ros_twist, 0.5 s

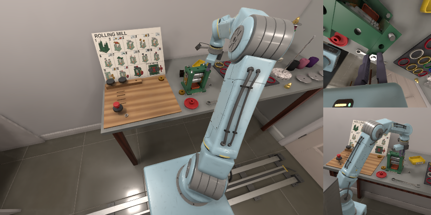R 544 -247 160, 1 0 -100, 75 -66 1, 16. Base. Camera 14 166 557, 61 -16 -78, -25 -97 0

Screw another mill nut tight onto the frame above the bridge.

twist: {linear: {x: -0.003, y: -0.004, z: 0.000}, angular: {x: 0.00, y: 0.00, z: -0.63}}
gripper: {position: 0.000}
cmd_vel: {linear: {x: 0.000, y: 0.000}, angular: {z: 0.000}}
